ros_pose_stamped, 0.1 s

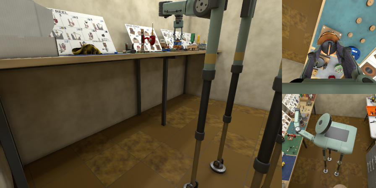R 729 -371 899, 0 0 -100, 83 55 0, 45. Base. Camera -223 732 802, 78 -55 -30, -58 -81 -2
pose: {position: {x: 0.7294, y: -0.3709, z: 0.8994}, orientation: {x: -0.473, y: -0.881, z: -0.002, w: 0.001}}
gripper: {position: 0.0449}
base: {forward: 0.0000, left: 0.0000, turn_left: 0.000}

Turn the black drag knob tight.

pose: {position: {x: 0.7294, y: -0.3709, z: 0.8999}, orientation: {x: -0.473, y: -0.881, z: -0.002, w: 0.001}}
gripper: {position: 0.0571}
